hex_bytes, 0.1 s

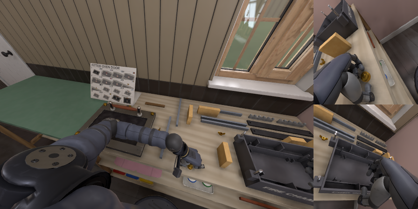R 502 416 92, 0 100 0, 60 0 80, 18, tips 17 24 106, 17 70 107, 7 44 74, -10 40 66, -21 39 60. L 171 603 186, 0 100 0, -99 0 16, 23, tips 17 -20 107, 17 -73 107, 6 -43 74, -10 -40 66, -22 -39 59. Base. Head 28 42. Camera 598, 0 67 74, 100 0 0

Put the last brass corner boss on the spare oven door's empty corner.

800800800800800800D13800800800800800800800800800800800800800800800800800800800800800CF27FC7C47FC806839806800800800800800800800800800800800800800800
